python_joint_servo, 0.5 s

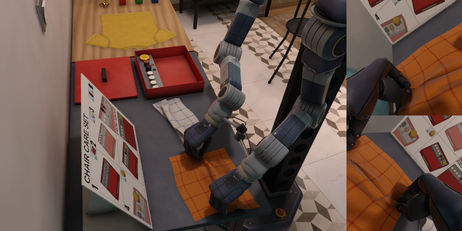R joints -36 29 -38 69 -15 -71 58, 392 194 796, 3 0 -100, 95 31 3, 0, tips 15 32 124, 20 46 124, 5 46 124, -12 47 122, -27 49 109. L joints 12 -8 28 105 23 -64 -32, 371 378 798, 2 0 -100, -98 -18 -2, 0, tips 15 -34 125, 20 -48 125, 5 -48 125, -13 -47 122, -28 -49 110. Torso joints 615. Base. Camera 631 851 1633, -16 -71 -69, -98 20 3
right.servo_j([-0.636, 0.507, -0.658, 1.210, -0.259, -1.236, 1.014])
right.gripper.move(0.000)
right.move_thumb(0.015, 0.032, 0.124)
right.move_index(0.020, 0.046, 0.124)
right.move_middle(0.005, 0.046, 0.124)
right.move_ring(-0.012, 0.047, 0.122)
right.move_little(-0.027, 0.049, 0.109)
left.servo_j([0.205, -0.148, 0.486, 1.840, 0.406, -1.124, -0.551])
left.gripper.move(0.000)
left.move_thumb(0.015, -0.034, 0.125)
left.move_index(0.020, -0.048, 0.125)
left.move_middle(0.005, -0.048, 0.125)
left.move_ring(-0.013, -0.047, 0.122)
left.move_little(-0.028, -0.049, 0.110)
torso.move(0.615)
base.move(0.000, 0.000, 0.000)

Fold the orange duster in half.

right.servo_j([-0.636, 0.511, -0.655, 1.213, -0.253, -1.244, 1.009])
right.move_thumb(0.018, 0.058, 0.114)
right.move_index(0.019, 0.034, 0.118)
right.move_middle(0.005, 0.042, 0.121)
left.servo_j([0.206, -0.145, 0.489, 1.844, 0.404, -1.134, -0.553])
left.move_thumb(0.019, -0.065, 0.113)
left.move_index(0.019, -0.034, 0.119)
left.move_middle(0.004, -0.042, 0.122)
left.move_little(-0.028, -0.050, 0.110)
